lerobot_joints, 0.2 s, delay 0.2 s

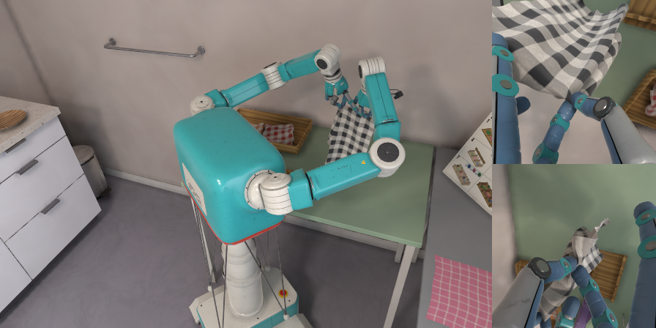R joints 93 40 -43 84 86 -105 -115, 523 -110 365, 26 19 -95, -97 6 -25, 0, tips 0 -5 123, 75 0 122, 0 5 121, -76 0 122. L joints 101 20 -45 78 74 -113 78, 489 -2 366, 33 -2 -94, -94 -11 -33, 0, tips 0 5 124, 81 0 120, 0 -5 124, -75 0 122. Torso joints 421. Base. Camera -340 -948 1095, 31 72 -62, 88 -46 -9
{"right_j1.pos": 93.0, "right_j2.pos": 40.0, "right_j3.pos": -43.2, "right_j4.pos": 84.1, "right_j5.pos": 85.6, "right_j6.pos": -104.8, "right_j7.pos": -115.3, "right_grip.pos": 0, "right_thumb_x.pos": 0.0, "right_thumb_y.pos": -5.4, "right_thumb_z.pos": 122.6, "right_index_x.pos": 75.5, "right_index_y.pos": 0.0, "right_index_z.pos": 121.8, "right_middle_x.pos": 0.0, "right_middle_y.pos": 5.2, "right_middle_z.pos": 121.1, "right_ring_x.pos": -75.6, "right_ring_y.pos": 0.0, "right_ring_z.pos": 121.8, "left_j1.pos": 101.1, "left_j2.pos": 20.2, "left_j3.pos": -45.4, "left_j4.pos": 77.7, "left_j5.pos": 73.7, "left_j6.pos": -113.1, "left_j7.pos": 78.4, "left_grip.pos": 0, "left_thumb_x.pos": 0.0, "left_thumb_y.pos": 4.8, "left_thumb_z.pos": 124.3, "left_index_x.pos": 81.2, "left_index_y.pos": 0.0, "left_index_z.pos": 119.9, "left_middle_x.pos": 0.0, "left_middle_y.pos": -5.4, "left_middle_z.pos": 123.9, "left_ring_x.pos": -75.2, "left_ring_y.pos": 0.0, "left_ring_z.pos": 121.7, "t1.pos": 420.9, "forward.pos": 0.0, "left.pos": 0.0, "turn_left.pos": 0.0}

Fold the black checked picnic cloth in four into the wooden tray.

{"right_j1.pos": 92.9, "right_j2.pos": 39.9, "right_j3.pos": -43.0, "right_j4.pos": 84.0, "right_j5.pos": 85.3, "right_j6.pos": -105.1, "right_j7.pos": -115.4, "right_grip.pos": 0, "right_thumb_x.pos": 0.0, "right_thumb_y.pos": 13.5, "right_thumb_z.pos": 109.2, "right_index_x.pos": 75.7, "right_index_y.pos": 0.0, "right_index_z.pos": 121.6, "right_middle_x.pos": 0.0, "right_middle_y.pos": -18.9, "right_middle_z.pos": 102.7, "right_ring_x.pos": -75.7, "right_ring_y.pos": 0.0, "right_ring_z.pos": 121.6, "left_j1.pos": 100.8, "left_j2.pos": 19.7, "left_j3.pos": -44.6, "left_j4.pos": 77.6, "left_j5.pos": 72.8, "left_j6.pos": -113.8, "left_j7.pos": 78.1, "left_grip.pos": 0, "left_thumb_x.pos": 0.0, "left_thumb_y.pos": -18.9, "left_thumb_z.pos": 107.3, "left_index_x.pos": 85.1, "left_index_y.pos": 0.0, "left_index_z.pos": 117.2, "left_middle_x.pos": 0.0, "left_middle_y.pos": 24.4, "left_middle_z.pos": 99.1, "left_ring_x.pos": -75.6, "left_ring_y.pos": 0.0, "left_ring_z.pos": 121.9, "t1.pos": 419.8, "forward.pos": -0.1, "left.pos": 0.0, "turn_left.pos": 0.0}
